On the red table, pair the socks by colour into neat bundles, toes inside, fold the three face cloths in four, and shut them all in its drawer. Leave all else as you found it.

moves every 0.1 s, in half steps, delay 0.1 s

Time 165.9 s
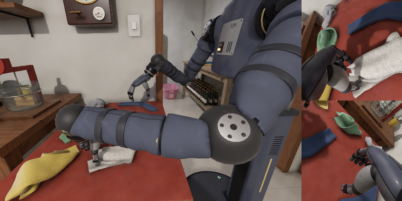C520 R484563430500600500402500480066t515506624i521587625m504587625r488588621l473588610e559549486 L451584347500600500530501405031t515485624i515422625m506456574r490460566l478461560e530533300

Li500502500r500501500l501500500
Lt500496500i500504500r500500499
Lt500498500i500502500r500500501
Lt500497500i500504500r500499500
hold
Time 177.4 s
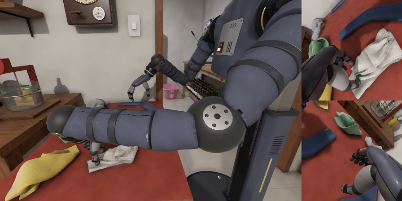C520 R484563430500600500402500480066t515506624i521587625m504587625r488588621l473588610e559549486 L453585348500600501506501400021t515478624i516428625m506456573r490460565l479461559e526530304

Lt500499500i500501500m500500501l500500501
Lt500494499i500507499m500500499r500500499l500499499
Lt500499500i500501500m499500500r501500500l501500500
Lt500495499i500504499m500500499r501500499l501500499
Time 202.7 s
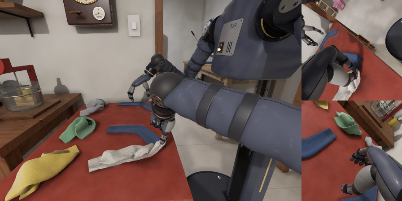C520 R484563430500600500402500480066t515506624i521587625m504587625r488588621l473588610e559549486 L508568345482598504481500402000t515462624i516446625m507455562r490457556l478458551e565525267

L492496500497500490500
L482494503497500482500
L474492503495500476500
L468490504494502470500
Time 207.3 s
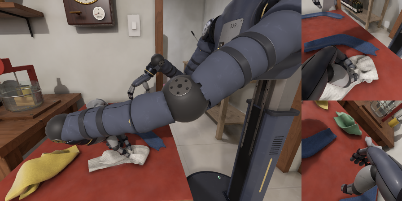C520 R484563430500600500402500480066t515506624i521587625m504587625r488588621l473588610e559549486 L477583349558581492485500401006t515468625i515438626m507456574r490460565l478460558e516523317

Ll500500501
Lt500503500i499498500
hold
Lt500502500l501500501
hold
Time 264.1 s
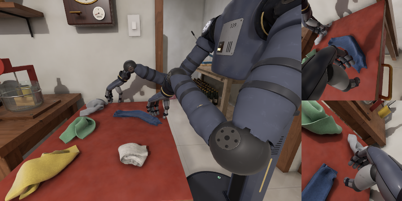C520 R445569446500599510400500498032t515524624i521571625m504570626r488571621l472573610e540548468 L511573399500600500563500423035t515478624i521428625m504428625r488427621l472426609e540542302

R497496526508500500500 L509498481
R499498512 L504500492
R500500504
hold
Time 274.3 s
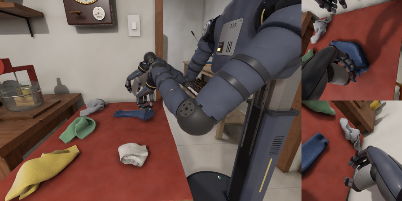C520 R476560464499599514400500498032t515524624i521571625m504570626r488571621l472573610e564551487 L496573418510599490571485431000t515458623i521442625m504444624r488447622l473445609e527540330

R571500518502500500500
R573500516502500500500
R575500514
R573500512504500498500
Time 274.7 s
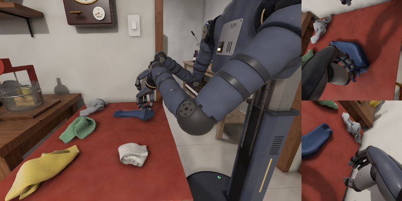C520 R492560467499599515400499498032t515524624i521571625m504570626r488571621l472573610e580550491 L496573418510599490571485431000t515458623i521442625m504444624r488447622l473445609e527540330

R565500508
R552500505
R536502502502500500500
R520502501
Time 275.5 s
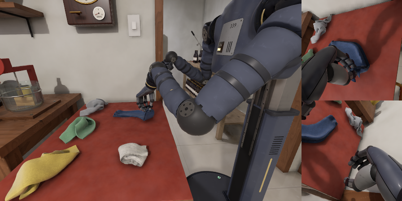C520 R504560469499598517400500498032t515524624i521571625m504570626r488571621l472573610e592549493 L496573418510599490571485432000t515458623i521442625m504444624r488447622l473445609e527540330

L500498500500498500500
L496498502500498498500
L492494506498496496500
L487492511496494496500
L483490515494494494500
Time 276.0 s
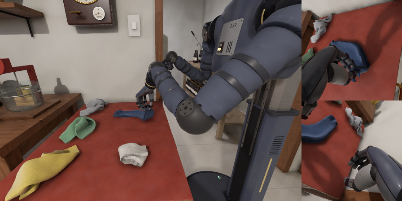C520 R504560469499598518400500498032t515524624i521571625m504570626r488571621l472573610e592548493 L495572419512599489573484433000t515458623i521442625m504444624r488447622l473445609e526539333

L481490519494492492500
L477492519494492492500
L477496517494492494500e480474529
L477500517494492492500e473466525
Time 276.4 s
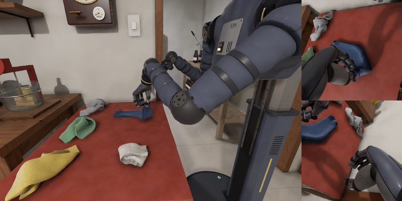C520 R504560469499598518400500498032t515524624i521571625m504570626r488571621l472573610e592548493 L491570422518597485575477438000t515458623i521442625m504444624r488447622l473445609e523535340

L475506517494492492500e473464525
L475512517494492492500i500507498e475464527
L475514517496494492500e477462525
L477518513496494492500e481468525
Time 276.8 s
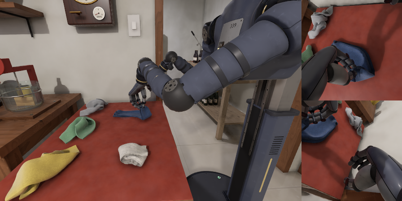C520 R504560469499598518400500498032t515524624i521571625m504570626r488571621l472573610e592548493 L486572426525595481577469444000t515458623i521443625m504444624r488447622l473445609e517527346

L481518511496494494500e487476523
L484520509498494496500e491482521
R500498500 L486522509498496496500t502490496e493480518
L488526507498496496500e493482516
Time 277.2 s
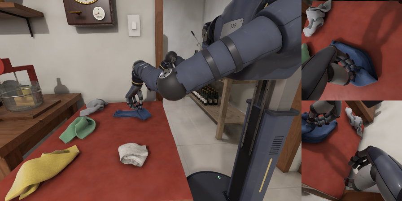C520 R504560469499598518400500498032t515524624i521571625m504570626r488571621l472573610e592548493 L482576428530593480578464448000t515458623i521443625m504444624r488447622l473445609e515522350

L490524507e495488512
L492520502500498500500e496492508
L496514502e498492504
L498508500e498494502
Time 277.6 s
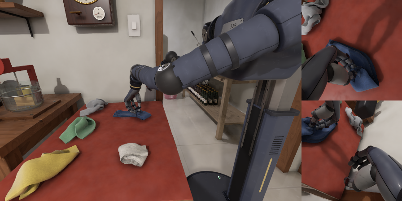C520 R504560469499598518400500498032t515524624i521571625m504570626r488571621l472573610e592548493 L480581429532593479578462450000t515458623i521443625m504444624r488447622l473445609e514520353

Le498496500
L500500500
hold
hold
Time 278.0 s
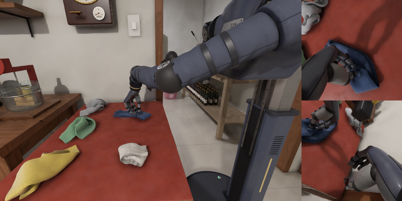C520 R504560469499598518400500498032t515524624i521571625m504570626r488571621l472573610e592548493 L480581430532593480578462450000t515458623i521443625m504444624r488447622l473445609e514519353

L498500500500500502500t501491497
L498500502502500504500t501497499i500503499m500500501r500497500l500497500e494492494
L496500502502500504500t500505501i500499500m500498501r500494500l500494500
L496498502504500504500t500509501i500496500m500495501r500492500l499492500
L496500502504500504500t500511501i500494500m500494500r500492500l500493500
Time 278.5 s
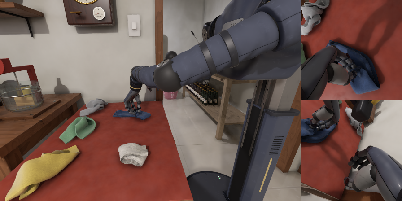C520 R504560469499598517400500498032t515524624i521571625m504570626r488571621l472573610e592549493 L479582430529594481579465449003t515460623i521442625m504443625r488444622l473442609e513518352

L496500500502500506500t500507501i500496500m500496500r500496500
L496500500502498506500t500505500i500496500m500496500r500495500l500495500
L498500502502498504500t500504500i500496500m500496500r500496500l500495500
L498500502504500504500t500504500i500495500m500495500r500495500l500495500
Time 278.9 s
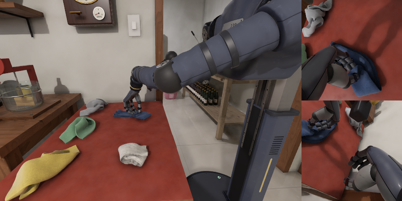C520 R504560469499598518400500498032t515524624i521571625m504570626r488571621l472573610e592549493 L478582431526595483580469449018t515470624i521437625m504437625r488437622l472434609e513519351

L496498502t500504500r500496500
L496498502502500504500t500505500i500496500m500496500r500495500l500496500
L496498504502500506500i500497500m500497500l500496500
L496500502504500506500t500505500i500495500m500495500r500496500l500495500
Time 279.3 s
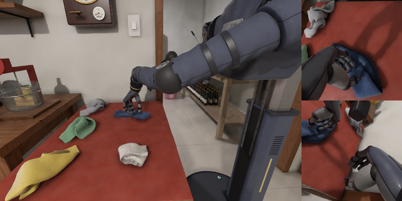C520 R504560469499598518400500498032t515524624i521571625m504570626r488571621l472573610e592549493 L477581431523596485581472448028t515475624i521432625m504432625r488431622l472429609e513519350

L496500500504500504500i500497500
L498500500m500498500
L500500500500500502500
hold
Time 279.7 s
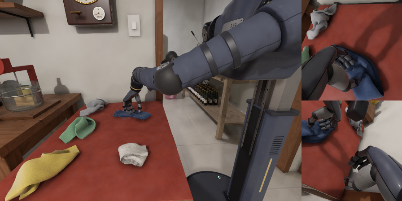C520 R504560469499598518400500498032t515524624i521571625m504570626r488571621l472573610e592549493 L477581432521597487582475448036t514479624i521428625m504428625r488428622l472426609e513520349

hold
hold
L494500502502500502500
L490498507504500506500
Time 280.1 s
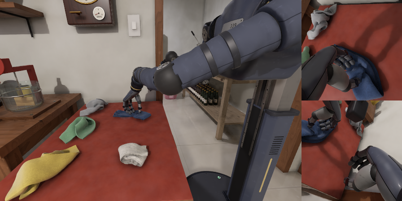C520 R504560469499598518400500498032t515524624i521571625m504570626r488571621l472573610e592549493 L476581432520597487582476448036t514479624i521428625m504428625r488428622l472425609e513520349

L483494511507500512500
L479488513511500517500
L479474513513500519500
L484462509511500519500
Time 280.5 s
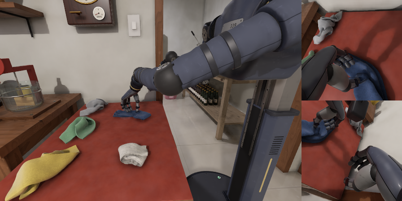C520 R504560469499598517400500498032t515524624i521571625m504570626r488571621l472573610e592549493 L472579435509599494584489446036t514479624i521428625m504428625r488428622l472425609e513520348

L490454505509500516500
L496452502509500512500
L500462494
L505476486
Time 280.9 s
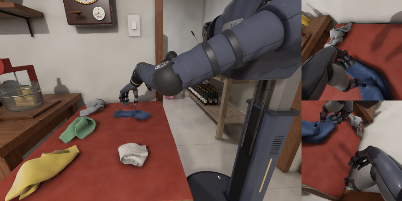C520 R504560469499598517400500498032t515524624i521571625m504570626r488571621l472573610e592549493 L470569435500600500584500446036t514479624i521428625m504428625r488428622l472425609e512518343

L510484471500498500500e492492468
L516484461
L521486451500496500500
L523488445
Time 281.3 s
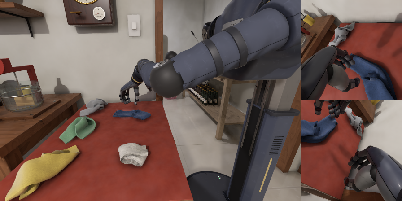C520 R504560469500598517400500498032t515524624i521571625m504570626r488571621l472573610e592549493 L473566428500600500585500448036t514479624i521428625m504428625r488428622l472425609e511518335

L525492439498496500500
L525494437498496500500
L525494437500496498500
L525494437500496498500e511496437
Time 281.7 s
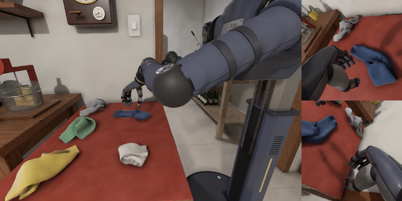C520 R504560469499598517400500498032t515524624i521571625m504570626r488571621l472573610e592549493 L478564414500600500587500450036t514479624i521428625m504428625r488428622l472425609e513519322

L523496441500496500500
L521498445498496500500i500499500m500499500r500499500l500499500
L519500447500496498500
L517500449500496498500t501502500i500498500m500498500r500497500l500498500
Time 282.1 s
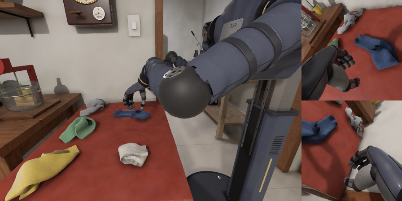C520 R504560469499598517400500498032t515524624i521571625m504570626r488571621l472573610e592549493 L483564402500600500588500453037t514479624i521427625m504427625r488427622l472425609e516519310

L517502449l500498500
L517500449498498500500t500504500i500497500m500497500r500497500l500497500
L517500449500496500500t500503500e519492453
L517500449500496500500t500504500i500496500m500496500r500497500l500496500e519488453
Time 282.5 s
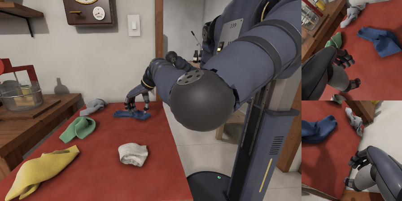C520 R504560469499598517400500498032t515524624i521571625m504570626r488571621l472573610e592549493 L486564391500600500589500455043t515482624i521425625m504424625r488424622l472422609e520518299

L515500449500496500500t500503500r500497500
L515500449500496498500t500504500i500496500m500496500r500496500l500496500
L517500449500496498500t500504500i500496500m500496500r500496500l500496500
L517500449500496500500
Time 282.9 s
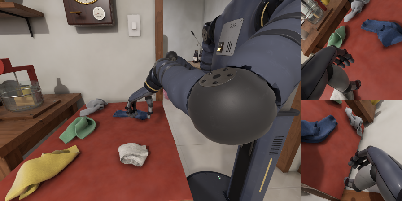C520 R504560469499598517400500498032t515524624i521571625m504570626r488571621l472573610e592549493 L490564380500600500591500458051t515486624i521420625m504420625r488420622l472417609e525517289

L513500453t500504500i500496500m500496500r500496500l500496500
L512500459500498500500
L508500471t500503500
L505500484498498500500i500499500
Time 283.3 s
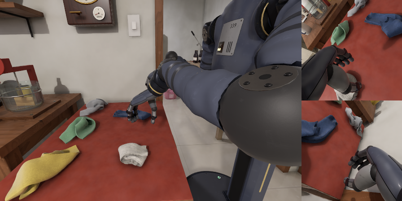C520 R504560469499598518400500498032t515524624i521571625m504570626r488571621l472573610e592549493 L492564372500600500591500459059t515490624i521417625m504416625r488416622l472413609e531515282

L502500492r500499500
hold
hold
hold
R492500496
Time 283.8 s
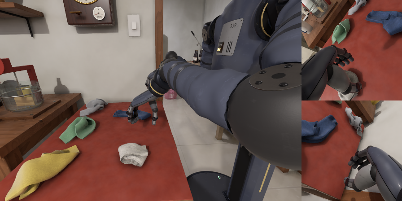C520 R504560469499598518400500498032t515524624i521571625m504570626r488571621l472573610e592549493 L492564371500600500592500460060t515491624i521416625m504416625r488415622l472413609e532515281

R482500493498500500500
R465500488496500500500
R453502483494500500500
R441502475494500500500
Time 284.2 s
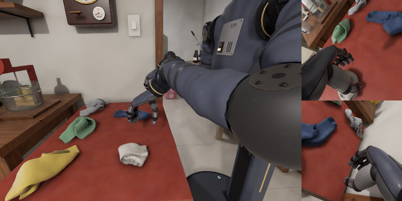C520 R499560467499599516400500498032t515524624i521571625m504570626r488571621l472573610e585550492 L493564371500600500592500460060t515491624i521416625m504416625r488415622l472413609e531515281

R434502472494500498500
R432504470494500500500
R434506470494500500500
R436506467494500500500
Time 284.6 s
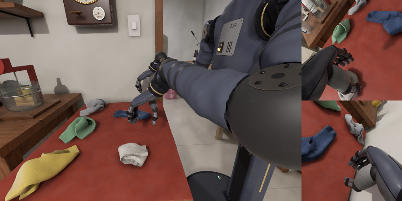C520 R485561461500599511400500498032t515524624i521571625m504570626r488571621l472573610e570552486 L492564371500600500592500460060t515491624i521416625m504416625r488415622l472413609e531515281

R438506467494500500500
R440508465494500500500
R442510463494500500500
R442510463494500502500
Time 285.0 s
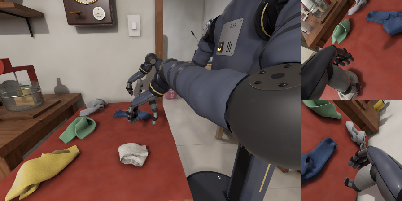C520 R472563454501600507400501498032t515524624i521571625m504570626r488571621l472573610e558553480 L492564371500600499592500460060t515491624i521416625m504416625r488415622l472413609e531515281

R442512461494500502500
R441518455496500498500
R439522451496500496500
R441528449496502496500
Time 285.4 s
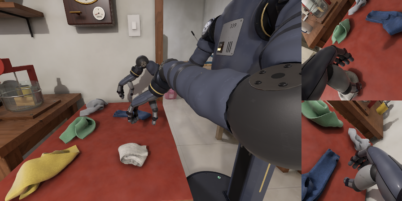C520 R459566445502600503400502498032t515524624i521571625m504570626r488571621l472573610e547552471 L492564371500600499592500460060t515491624i521416625m504416625r488415622l472413609e531515281

R447534451496502494500
R458540460496502494500
R466544472498502496500
R479548483498502496500
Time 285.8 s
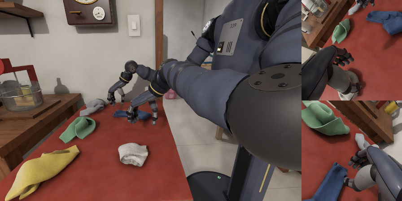C520 R448574435507600500400507499032t515524624i521571625m504570626r488571621l472573610e540550463 L492564371500600500592500460060t515491624i521416625m504416625r488415622l472413609e531515281

R489548491
R496538496500500498500
R500526500
hold
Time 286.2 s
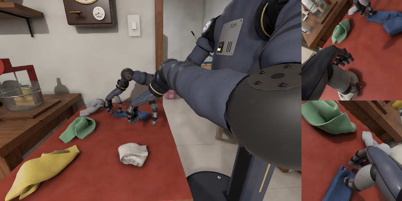C520 R446583433509600500400509499032t515524624i521571625m504570626r488571621l472573610e540550461 L492564371500600500592500460060t515491624i521416625m504416625r488415622l472413609e531515281

hold
R500500500
hold
hold
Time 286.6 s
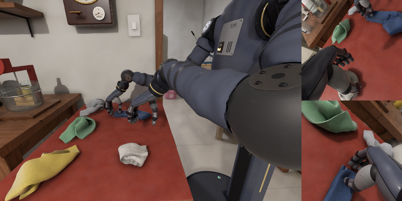C520 R446584434509600500400509499032t515524624i521571625m504570626r488571621l472573610e540550461 L492564371500600500592500460060t515491624i521416625m504416625r488415622l472413609e531515281

R500502500
R500504500
R502506500
R502506500
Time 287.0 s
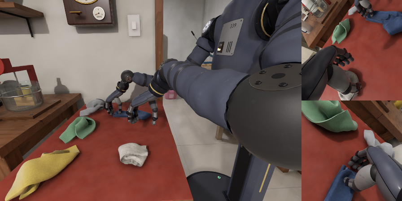C520 R446585434509600500400509499032t515524624i521571625m504570626r488571621l472573610e540551461 L492564371500600500592500460060t515491624i521416625m504416625r488415622l472413609e531515281

R500506500
R500506500
R502506500
R502508500
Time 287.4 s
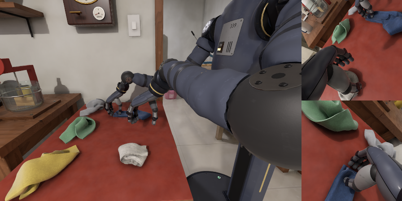C520 R446586434508600500400508499032t515523624i521570625m504570626r488571621l472573610e540551461 L492564371500600500592500460060t515491624i521416625m504416625r488415622l472413609e531515281

R502510502
hold
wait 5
Rt500504500i500499500m500499500r500494500l500494500
R504508500t501508499i500497500m500498500
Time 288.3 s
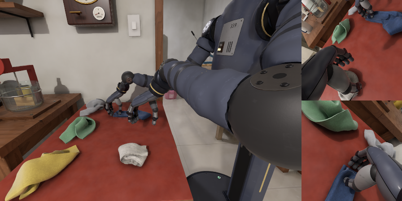C520 R446586434508600500400508499031t515524624i521570625m504570625r488570621l472572610e541551461 L493564371500600500592500460060t515491624i521416625m504416625r488415622l472413609e531515281

R506508502t501512497i500495499m500497499
R508510502t501514497i500492499m500496499r500497500l500497500
R508508502t500508498i500494499
R508508500t500506498i500495499m500497499
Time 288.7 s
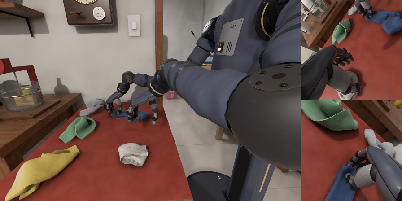C520 R447586434508600500400508499013t516537622i521564624m504566624r488564621l472566610e541551461 L493564371500600500592500460060t515491624i521416625m504416625r488415622l472413609e531515281

Rt500505499i499496500m500497500r500498500l500498500
R506508502i499496499
R508508502m500498500r500498500l500498500
R508508502t501504499i500496499m500497499r500497500l500497500
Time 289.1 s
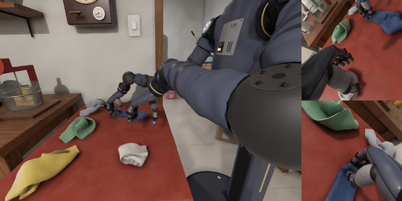C520 R448586434508600500400508499006t516541621i520561624m504563624r488562621l472564610e542552461 L493564371500600500592500460060t515491624i521416625m504416625r488415622l472413609e531515281

R508508502m500497500
hold
R508510500r500499500
R508510500i500496500m500498500r500499500l500499500
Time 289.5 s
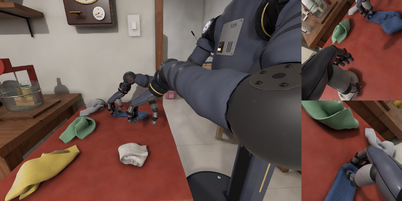C520 R449586434508600500400508499004t516542621i521560624m504561624r488560621l472561610e543552461 L493564371500600500592500460060t515491624i521416625m504416625r488415622l472413609e531515281

R508510502t500503500
Rt500503499r500499500
R506510502t500504499i500495499m500497499r500498500l500498500
Rt500505498
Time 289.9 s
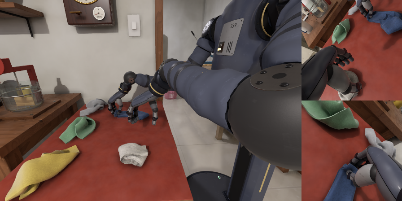C520 R449586434508600500400508499003t516542621i521560625m504561625r488558621l472560610e543552462 L493564370500600500592500460060t515491624i521416625m504416625r488415622l472413609e531515281

hold
Rt500505499
Rr500499500
hold
Rt500505498i500494498m500497499l500499500
Rr500499500
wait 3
R506506500
R506502500500500500500
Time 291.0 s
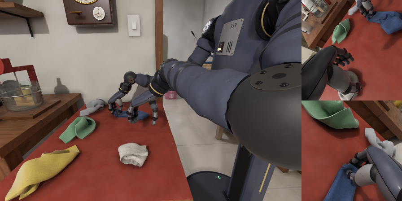C520 R449586434508600500400508499002t516542622i521560625m504559624r488556621l472558610e543552462 L493564371500600500592500460060t515491624i521416625m504416625r488415622l472413609e531515281

R508492500500500504500
R510480501500500506500t500506498
R512470501500500508500
R514466501501500512500
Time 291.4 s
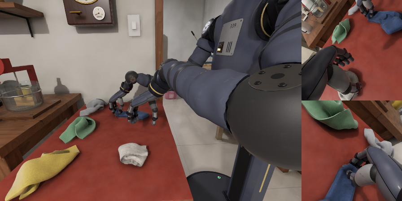C520 R451583434505600500400505499002t516542622i521559625m504559624r488556621l472558610e546553463 L492564371500600500592500460060t515491624i521416625m504416625r488415622l472413609e531515281

R516466501499500512500m500498500
R518468501499500512500
R522472501501502514500
R524472499501504516500l501499500
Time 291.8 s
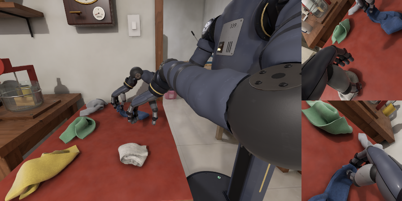C520 R454576434495600500400495500001t516543622i521559625m504558624r488556621l472558610e551555465 L492564371500600500592500460060t515491624i521416625m504416625r488415622l472413609e531515281

R524476499499504514500
R522480499499506512500
R516486499500504508500
R510492499500502506500r500499500
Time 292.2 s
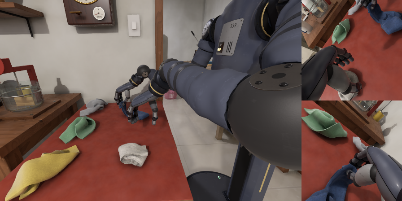C520 R459571434485599500401485504000t516543621i521559625m504558624r488556621l473557610e557557466 L492564371500600500592500460060t515491624i521416625m504416625r488415622l472413609e531515281

hold
R502500500
hold
hold
R504498500500502500500
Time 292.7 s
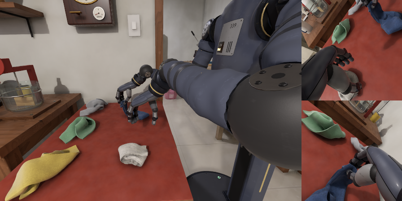C520 R459571434483599500401483504000t516543622i521559625m504558624r488555621l473557610e558558466 L492564371500600500592500460060t515491624i521416625m504416625r488415622l472413609e531515281

R508494500500504502500
R516490499500506506500
R524488497501506510500
R530488496501508512500
